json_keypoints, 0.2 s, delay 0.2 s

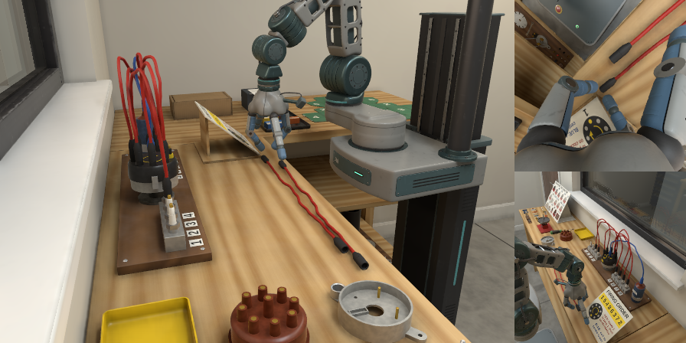R 324 -140 908, -1 -7 -100, 100 -8 0, 19, tips 0 -18 157, 124 0 138, 0 19 158, -124 0 138. Base. Camera 755 963 1283, -32 -88 -36, -94 34 -2
{"arm": {"points": [325.2, -132.4, 1028.2, 305.1, -138.7, 908.5, 343.5, -141.9, 908.5], "thumb": [0.0, -18.5, 157.4], "index": [124.1, 0.0, 138.0], "middle": [0.0, 19.1, 157.7], "ring": [-124.1, 0.0, 137.7]}, "base": [0.0, 0.0, 0.000]}

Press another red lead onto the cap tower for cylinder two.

{"arm": {"points": [336.1, -118.6, 1013.7, 315.8, -125.6, 894.1, 354.2, -128.6, 893.9], "thumb": [0.0, -18.4, 157.1], "index": [124.1, 0.0, 137.9], "middle": [0.0, 19.4, 157.3], "ring": [-124.1, 0.0, 137.6]}, "base": [0.1, 0.0, 0.000]}
